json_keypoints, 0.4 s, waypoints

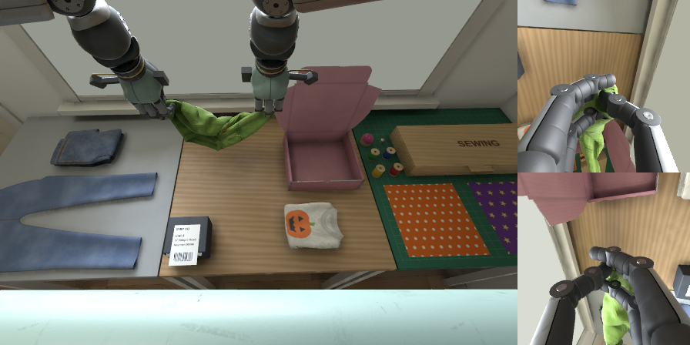R 588 -22 345, 34 0 -94, -94 0 -34, 0, tips 0 2 141, 23 -7 141, 0 16 149, -23 -7 141. L 580 242 342, 34 1 -94, 94 1 34, 0, tips 0 2 141, 23 4 141, 0 -15 148, -23 3 142. Base. Head 0 57. Camera 126 1 747, 54 0 -84, 0 -100 0
{"right": {"points": [546.7, -22.7, 457.8, 597.3, -22.5, 348.6, 578.5, -22.4, 341.7], "thumb": [0.0, 1.6, 140.8], "index": [23.0, -7.0, 141.3], "middle": [0.0, 15.9, 149.3], "ring": [-23.0, -6.7, 141.2]}, "left": {"points": [539.0, 240.9, 454.8, 589.7, 241.6, 345.6, 570.9, 241.4, 338.7], "thumb": [0.0, 1.6, 141.4], "index": [23.0, 4.4, 141.3], "middle": [0.0, -15.2, 148.4], "ring": [-23.0, 3.4, 141.6]}, "base": [0.0, 0.0, 0.000], "head": [-0.001, 0.999]}

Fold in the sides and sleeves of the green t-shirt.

{"right": {"points": [545.2, -22.4, 457.9, 596.0, -22.3, 348.7, 576.9, -22.2, 341.7], "thumb": [0.0, 16.8, 131.4], "index": [23.0, -7.2, 141.3], "middle": [0.0, -8.2, 139.9], "ring": [-23.0, -7.7, 140.2]}, "left": {"points": [537.9, 239.5, 455.5, 588.6, 240.3, 346.3, 569.8, 240.1, 339.4], "thumb": [0.0, -13.6, 131.5], "index": [23.0, 4.4, 141.1], "middle": [0.0, 6.3, 140.1], "ring": [-23.0, 5.3, 140.6]}, "base": [-0.1, 0.1, 0.000]}
